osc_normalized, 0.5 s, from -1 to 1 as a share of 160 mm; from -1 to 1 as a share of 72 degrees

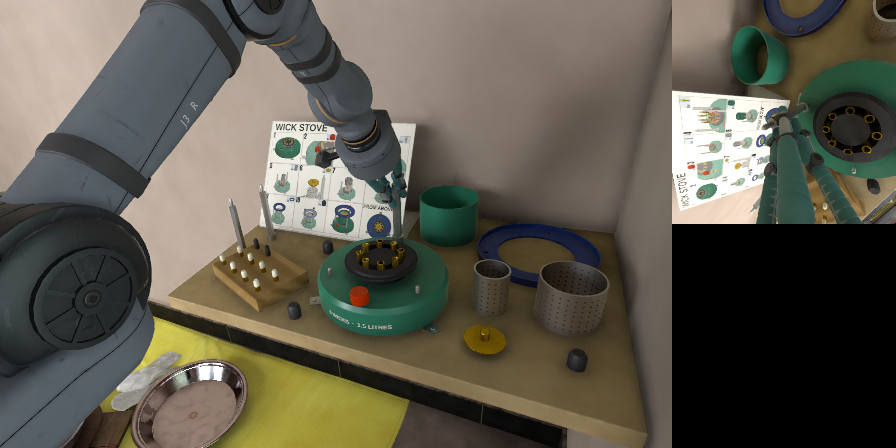R 827 -1 181, 61 -3 -79, -44 -85 -31, 19. Base. Camera 118 -268 523, 77 44 -46, 45 -89 -11

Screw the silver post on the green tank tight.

[0.014, 0.035, -0.010, -0.012, -0.036, -0.381, 0.83, 0.000, 0.000, 0.000]
